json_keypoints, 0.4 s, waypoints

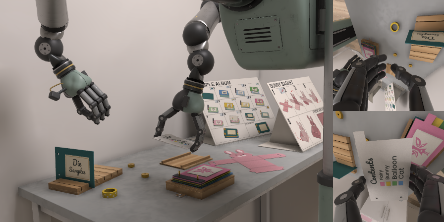R 358 21 143, 21 24 -95, -88 -37 -29, 97, tips 0 -62 145, 23 53 147, 0 53 146, -23 53 146. L 540 161 221, -34 -38 -86, 93 -2 -36, 9, tips 0 14 145, 23 -13 146, 0 -13 147, -23 -13 147. Base. Camera -289 830 376, 64 -76 -14, -77 -64 -4
{"right": {"points": [332.8, -7.9, 257.0, 409.6, 43.1, 160.4, 306.5, -0.1, 126.4], "thumb": [0.0, -61.6, 145.4], "index": [23.0, 52.8, 146.7], "middle": [0.0, 52.9, 146.4], "ring": [-23.0, 52.7, 146.3]}, "left": {"points": [581.1, 206.7, 323.8, 553.9, 160.7, 215.4, 526.7, 161.4, 225.9], "thumb": [0.0, 14.1, 144.9], "index": [23.0, -12.7, 146.3], "middle": [0.0, -12.7, 146.7], "ring": [-23.0, -12.8, 146.6]}, "base": [0.0, 0.0, 0.000]}

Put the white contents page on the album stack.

{"right": {"points": [307.5, -45.2, 217.0, 361.6, -48.2, 98.4, 259.6, -49.4, 95.9], "thumb": [0.0, -50.9, 146.8], "index": [23.0, 47.9, 147.3], "middle": [0.0, 47.8, 146.8], "ring": [-23.0, 47.4, 146.8]}, "left": {"points": [584.4, 189.9, 318.5, 570.6, 160.3, 202.1, 545.8, 175.9, 204.8], "thumb": [0.0, 13.6, 144.8], "index": [23.0, -12.6, 146.3], "middle": [0.0, -12.6, 146.7], "ring": [-23.0, -12.7, 146.5]}, "base": [0.1, 0.0, 0.000]}
